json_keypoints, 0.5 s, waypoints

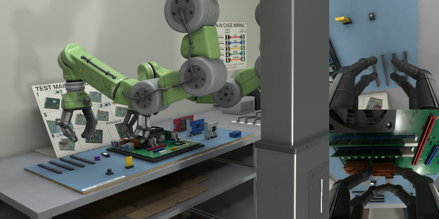R 491 96 926, 0 39 -92, -100 -2 0, 37, tips 19 -27 146, 18 27 146, -18 8 141, -18 -2 137. L 488 317 978, 0 0 -100, 16 99 0, 27, tips 18 22 147, 18 -22 147, -18 -21 147, -18 21 147. Base. Camera -613 968 1258, 72 -68 -16, -69 -72 -4
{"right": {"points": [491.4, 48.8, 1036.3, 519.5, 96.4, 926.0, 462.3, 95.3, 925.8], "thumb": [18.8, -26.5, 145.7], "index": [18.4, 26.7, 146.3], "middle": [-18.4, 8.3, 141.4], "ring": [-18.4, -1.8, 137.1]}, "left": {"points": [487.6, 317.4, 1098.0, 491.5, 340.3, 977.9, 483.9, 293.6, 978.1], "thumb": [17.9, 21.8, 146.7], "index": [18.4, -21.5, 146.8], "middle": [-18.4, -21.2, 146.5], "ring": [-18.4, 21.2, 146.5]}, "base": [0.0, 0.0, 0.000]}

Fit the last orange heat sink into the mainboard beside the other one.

{"right": {"points": [491.3, 48.7, 1031.2, 512.1, 96.1, 920.9, 469.4, 95.3, 920.7], "thumb": [18.6, -1.3, 135.4], "index": [18.4, -10.5, 128.7], "middle": [-18.4, -8.2, 131.4], "ring": [-18.4, 5.5, 133.8]}, "left": {"points": [487.6, 317.4, 1098.0, 491.5, 340.4, 977.9, 483.9, 293.5, 978.1], "thumb": [18.0, 22.0, 146.7], "index": [18.4, -21.8, 146.9], "middle": [-18.4, -21.1, 146.7], "ring": [-18.4, 21.1, 146.7]}, "base": [0.0, -0.1, -0.001]}
